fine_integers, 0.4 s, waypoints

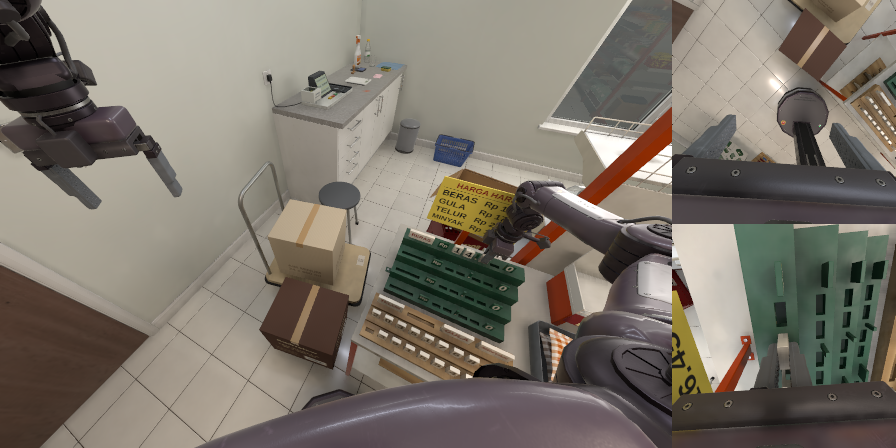R 427 -625 176, 0 0 -100, -76 65 0, 11. L 475 227 596, 0 0 -100, 0 -100 0, 110. Base. Head -14 48. Camera 133 -21 829, 65 -16 -74, -24 -97 0
42727,-62494,17590,13099,-28555,53,1079,47485,22677,59592,-31409,-10,51,11000,0,0,0,-2389,8362

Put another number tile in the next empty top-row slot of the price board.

42792,-62516,17556,13102,-28555,47,2579,47474,22677,59600,-31419,-19,32,11000,1,4,2,-2381,8356
